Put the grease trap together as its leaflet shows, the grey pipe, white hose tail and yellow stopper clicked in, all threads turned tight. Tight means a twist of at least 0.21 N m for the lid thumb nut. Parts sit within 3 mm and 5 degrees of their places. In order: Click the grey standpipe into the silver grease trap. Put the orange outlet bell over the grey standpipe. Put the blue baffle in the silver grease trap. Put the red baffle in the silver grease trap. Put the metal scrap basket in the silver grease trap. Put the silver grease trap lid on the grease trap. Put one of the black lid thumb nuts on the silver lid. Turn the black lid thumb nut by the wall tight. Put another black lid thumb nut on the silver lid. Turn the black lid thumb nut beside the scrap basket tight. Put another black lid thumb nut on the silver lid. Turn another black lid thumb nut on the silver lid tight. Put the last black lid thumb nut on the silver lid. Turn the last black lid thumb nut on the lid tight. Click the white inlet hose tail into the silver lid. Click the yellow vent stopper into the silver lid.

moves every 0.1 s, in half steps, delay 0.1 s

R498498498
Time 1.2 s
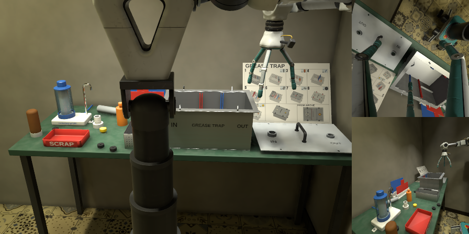C522 R583582521500600500400500500175t500404700i583548700m417548700e627500445

R498496498t500506500i495497500m505497500
R498492498t500512500i490494500m510494500
Rt500512500i490494500m510494500
Rt500511500i491495500m509495500
Rt500511500i490495500m510495500
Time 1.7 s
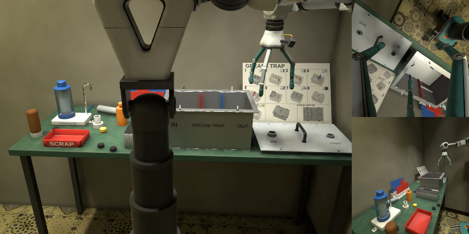C522 R583582521500600500400500500156t500416700i573542700m427542700e627501444

Rt500511500i491495500m509495500
Rt500511500i491495500m509495500
Rt500511500i491494500m509494500
Rt500511500i491494500m509494500
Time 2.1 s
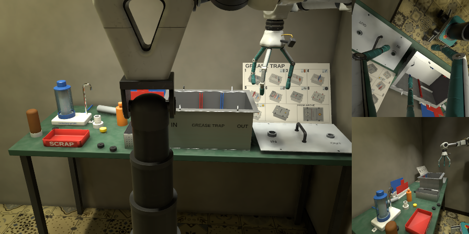C522 R583582521500600500400500500129t500430700i562536700m438536700e627501444

R496496498t500511500i490494500m510494500
R494494498t500511500i490495500m510495500
Rt500511500i490495500m510495500
Rt500512500i490494500m510494500
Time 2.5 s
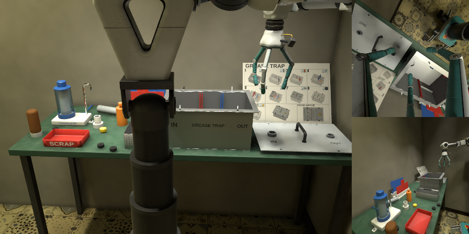C522 R582581521500600500400500500099t500445700i549528700m451528700e627501444

Rt500512500i490494500m510494500
Rt500512500i490494500m510494500
Rt500505500i491495500m509495500
Rt500504500i495497500m505497500
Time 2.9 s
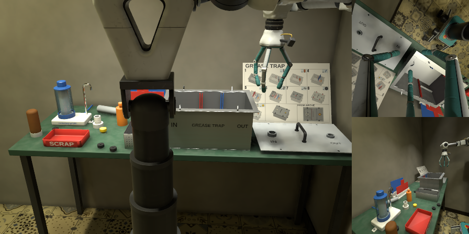C522 R582581521500600500400500500069t500461700i536521700m464521700e627500444

Rt500504499i497498499m503498499 B501501501
Rt500511498i489494498m511494498 B507506504
Rt500500499i499500500m501500500 B516514509
Rt500496501 B525523515
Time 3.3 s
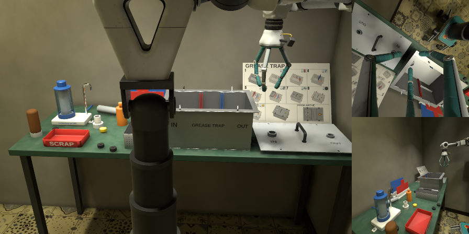C522 R582581522500600500400500500052t500469699i528516699m472516699e626500446

B533531520
Ri502501500m498501500 B540537524
B545542527
B548545530
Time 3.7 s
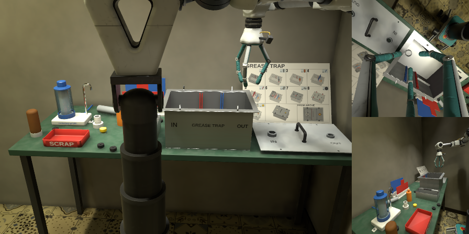C522 R565581540500600500400500494057t500465700i530518699m470518699e613499468

B549545531
B549544531
B547542529
B543539526
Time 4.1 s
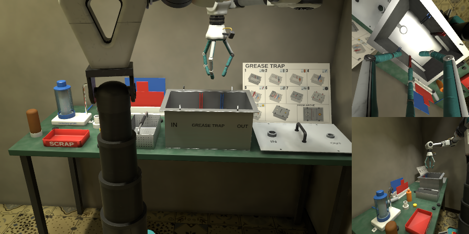C522 R535581567500600500401500485058t500465700i530518699m470518699e591499499

B537534523
B529527518
B520519513
B511510507
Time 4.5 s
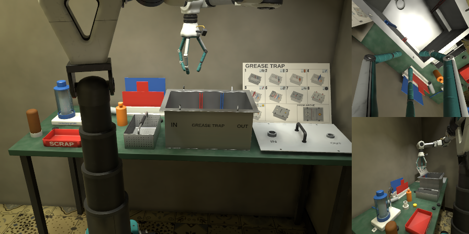C522 R510581588500600500402500478058t500465700i530518699m470518699e570501523

hold
hold
hold
hold
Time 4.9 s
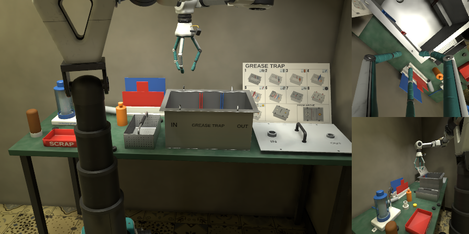C522 R508581590500600500403500478058t500465700i530518699m470518699e569502524

hold
hold
hold
hold
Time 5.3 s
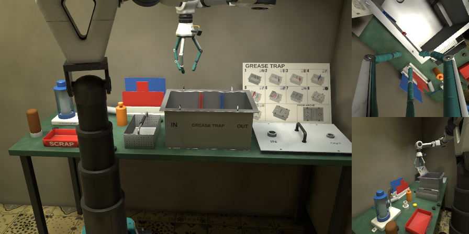C522 R508581590500600500403500478058t500465700i530518699m470518699e568500525

hold
hold
hold
hold
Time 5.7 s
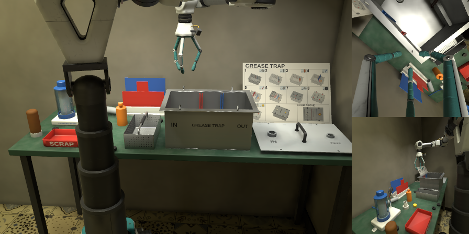C522 R508581590500600500403500478058t500465700i530518699m470518699e568500525

R497500497500498500500
R497500497499496502500
R497502497499494502500
R494504498499492504500e501522490
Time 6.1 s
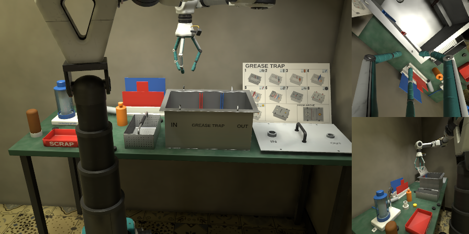C522 R508581589500600500403500477058t500465700i530518699m470518699e568500525

R492506498499490504500
R490508499500486506500e499530489
R488508499500484506500e499534487
R485510500500482508500e496540491
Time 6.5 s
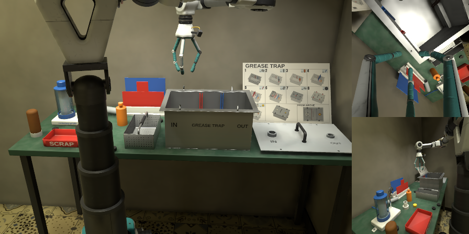C522 R507583589497600499404497471058t500465700i530518699m470518699e568502525

R483510501500480508500e495538495
R479514500500478508500e495540495
R472514503501474511500e492544498
R468516503501472511500e492546500
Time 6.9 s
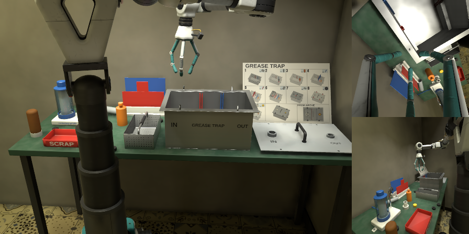C522 R504585590492600498409492460058t500465700i530518699m470518699e568507524

R461516506501468513500e488550507
R457516506501466513500e487548511
R450516507502464513500
R443514509504462514500
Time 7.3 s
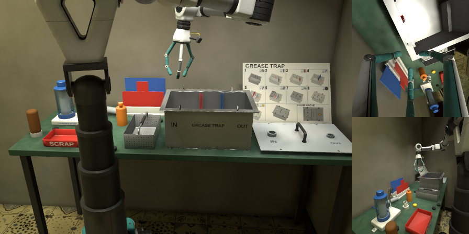C522 R498588590486599496418486444058t500465700i530518699m470518699e566515526

R438512512504458514500e483538524
R432510512506456514500e479534531
R430508513506452514500e479524536
R426506512508450515500e477524537
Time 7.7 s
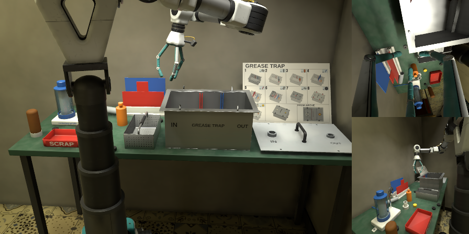C522 R488591593479598494435482426058t500465700i530518699m470518699e562523531

R423504514509448513500e472520546
R421500515511448513500e469518550
R421498515511446512500e468512553
R421494515512444510500e468506555
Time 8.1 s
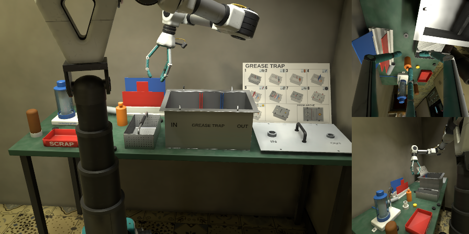C522 R475592595474596491463482409058t500465700i530518699m470518699e557527539

R423492514512442508500e467498559
R425488516515442506500e464492561
R429486515515442504500e464486561
R434484514516444502500e464480561
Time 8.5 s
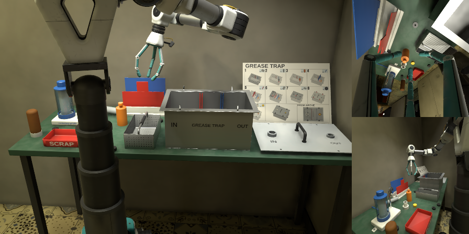C522 R462591598472595489496487401058t500465700i530518699m470518699e550529550

R440482514515444500500e464474561
R446482516515446500500e465468559
R452480515515446498500e466464555
R458480515516448496500e467460551
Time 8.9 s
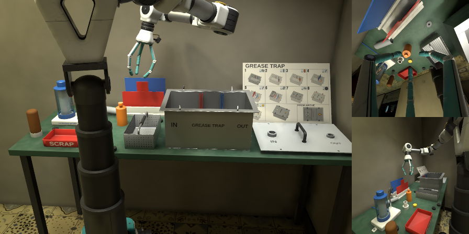C522 R452589602476596488530496405058t500465700i530518699m470518699e543525562

R464480517514450494500e467456549
R470480518515454492500e468454545
R476480518513456491500e472452540
R482478518513460491500e476450535
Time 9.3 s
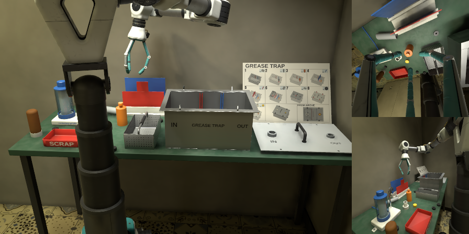C522 R445586605482598490557502418058t500465700i530518699m470518699e537518571

R487478517511462491500e477452531
R491480518511466491500e478454527
R493482517509468490500e479460523
R496482515509472490500e482458520
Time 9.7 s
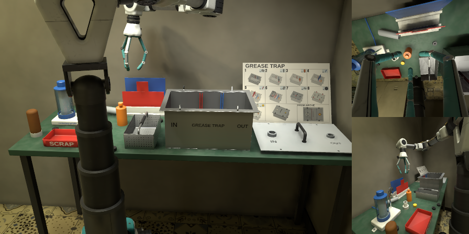C522 R444583609490599494575504434058t500465700i530518699m470518699e532510577

R498482514509476490500e485460517
R500484515509480492500e486468513
R501486513507482491500e493472509
R502488509504486493500e496478505
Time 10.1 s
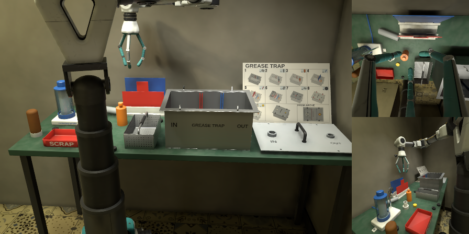C522 R444580613497600498585502448058t500465700i530518699m470518699e528502581

R500490506504490495500e492482506
R499492502503494497500
R500494500
R501496498501498498500
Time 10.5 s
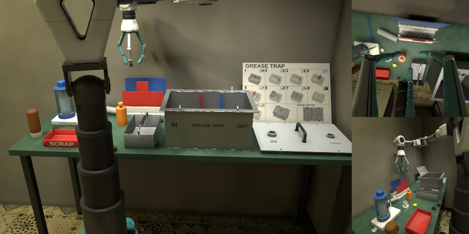C522 R444579614500600500588500452058t500465700i530518699m470518699e527499582

hold
hold
hold
R485510502501500502500
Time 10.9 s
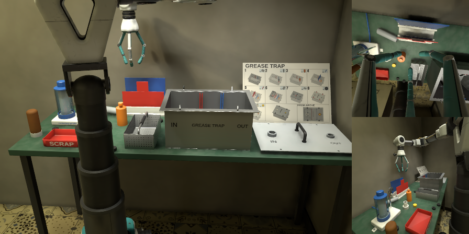C522 R445579614500600500588500453058t500465700i530518699m470518699e527499582

R469524508503500505500
R448544516504500507500
R431558522506500510500
R416570526507500512500
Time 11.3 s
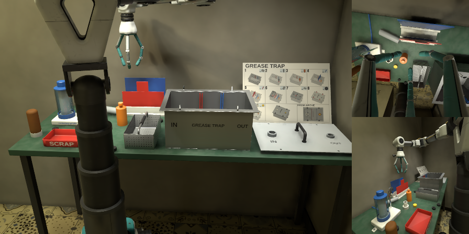C522 R441582616498600501588502453058t500465700i530518699m470518699e524501584

R408578530508500515500
R403582533510500515500
R403584533510500515500
R403584533510500515500
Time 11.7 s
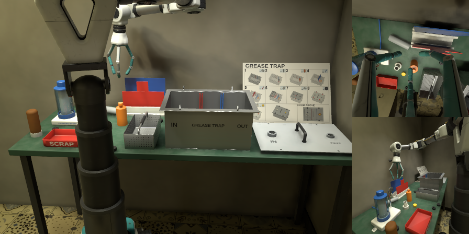C522 R425595622491599505588510454058t500465700i530518699m470518699e514509588

R404584531510500515500
R403582533510500515500
R404582531510500515500
R413580529510500515500
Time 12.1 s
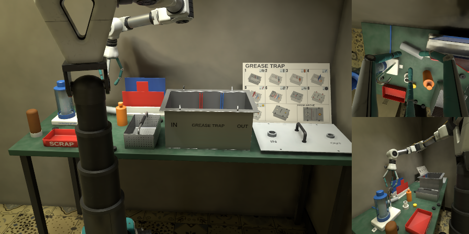C522 R408610629482598509587520454058t500465700i530518699m470518699e502518590

R424578524509500513500
R449568517
R471554508505500505500
R489532501
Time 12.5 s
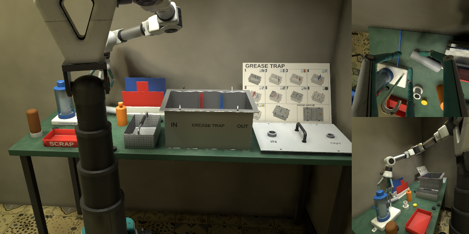C522 R394625634475596514585528455058t500465700i530518699m470518699e489529590

R497514497
hold
hold
R499512498
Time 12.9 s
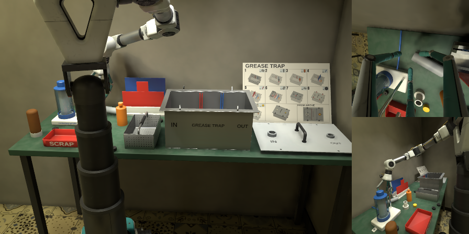C522 R393628634474595515585530456058t500465700i530518699m470518699e489530589

R499526498
R499540498e487516494
R499544498500502500500
R499546498
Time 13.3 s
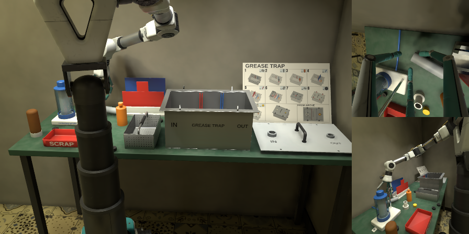C522 R393632635474596515585530456058t500465700i530518699m470518699e488532589

R497544497
R499540498
R499534498
R499522498
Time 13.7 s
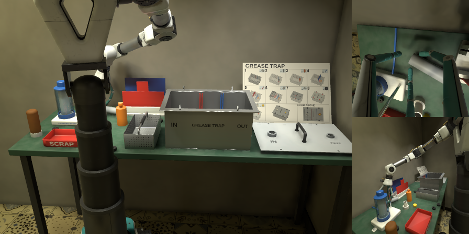C522 R393640635474596514584529455058t500465700i530518699m470518699e485535587

hold
hold
Rt500503500i498498500m502498500
Rt500505500i496497500m504497500
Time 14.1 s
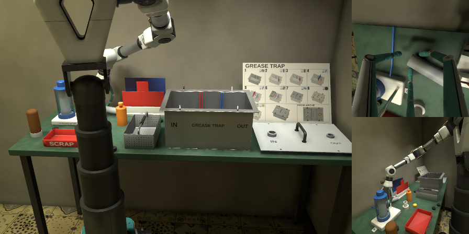C522 R393643635474596515584530455058t500465700i530518699m470518699e484537587

Rt500506500
Rt500506500i496498500m504498500
Rt500503499
Rt500504499i495497499m505497499
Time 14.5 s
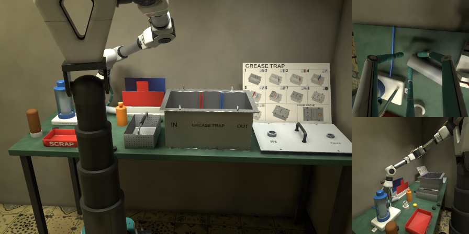C522 R393643635474595515584530455046t500472700i526515699m474515699e484537587

Rt500503499i494497499m505497499
hold
hold
Rt500498501i499501500m502501500
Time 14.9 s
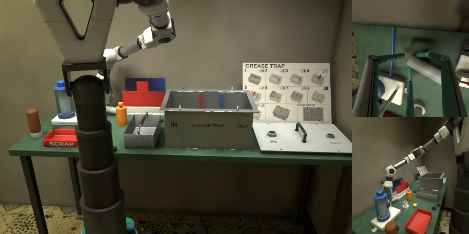C522 R393643635474596515584530455041t500476699i524513699m475513699e484537587

R499492498t500502501i500501500m500502500
R494476498t500503501
R491458502498500501500t500505500
R491442504t500501499i497499499m504498499
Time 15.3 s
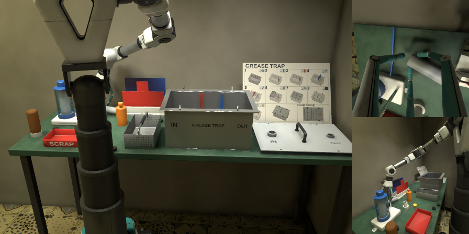C522 R393643635474596515584530455041t500477700i525514700m474515700e484536587

R493434502496498501500t500501499i496498499
R499432498495498503500m503498500
R507432496494496500500t500499501i500501501m499500501
R521438491494496498500t500502501i497499501m503498501
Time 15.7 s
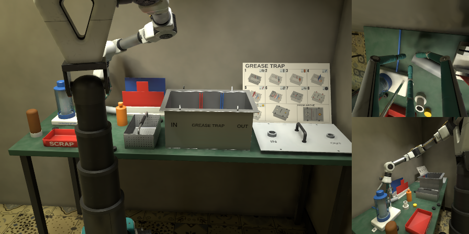C522 R391632635473595513584530455035t500479699i522512699m478513699e486532589

R531444486491494493500
R543456481487494486500t500502500i496497500m505498500
R546468476485494479500t500503499i497498499m503498499
R548480476486494477500t500502499m503499499
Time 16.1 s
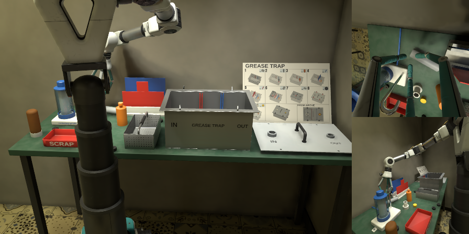C522 R396623633476597507586525456029t500481700i519511700m481511700e491527590

R546488478486494477500t500499500i499499500m501499500
R541494479487496480500
R536496483489496480500
R532500482492496483500
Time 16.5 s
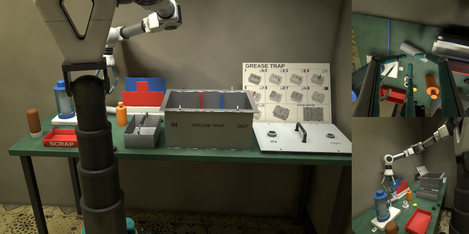C522 R406621629488599498590510458026t500481699i517510699m483510699e491523591

R527502487494496486500
hold
R505498495
hold
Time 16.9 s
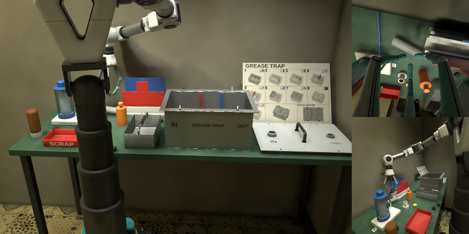C522 R411621626496600494591501459026t500481699i517510699m483510699e490523592

hold
R487506501505502504500t500495500i504503500m496503500
R475516507508502509500t500489500i509505500m491505500
R464524511513502514500t500486500i512507500m488507500
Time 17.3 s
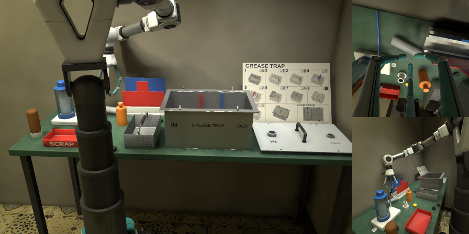C522 R411621626496600494591501459028t500479699i518510699m482510699e490523592

R459526513514504516500m491505500
R456528515516504517500
R454528514516504517500
R454530514516504517500
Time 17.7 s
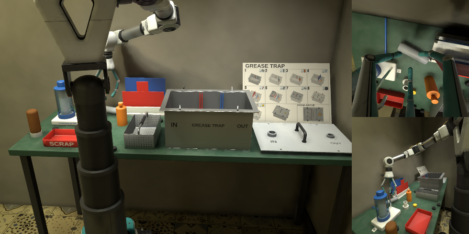C522 R403627630487599503590513458056t500465699i530517699m470517699e488527591

R456530515516504517500
R461528514514504516500
R466524511513502514500
R476514506509502511500
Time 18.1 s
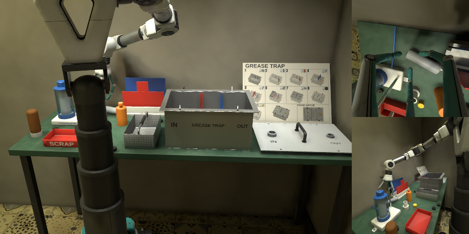C522 R396631633479597511587524457056t500465699i530517699m470517699e487530589

hold
hold
R499498498
hold
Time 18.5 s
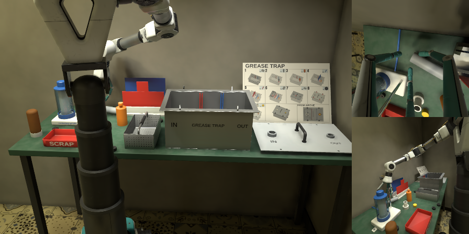C522 R393633635474595515586530458056t500465699i530517699m470517699e487532589

R499500498
R497510497
R497524497
R497536497
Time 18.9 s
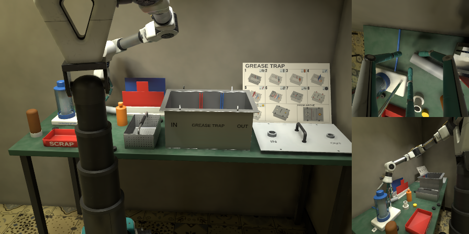C522 R393634635474595515586530458056t500465699i530517699m470517699e487532588

R498540499
R499538498
R501534498501500498500
R499520498
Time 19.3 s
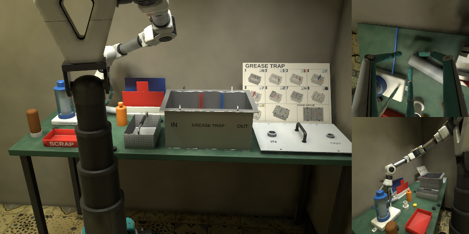C522 R392641635474595515586530458056t500465699i530517699m470517699e484536587

hold
hold
Rt500503500i498499500m502499500
Rt500505500i496498500m504498500
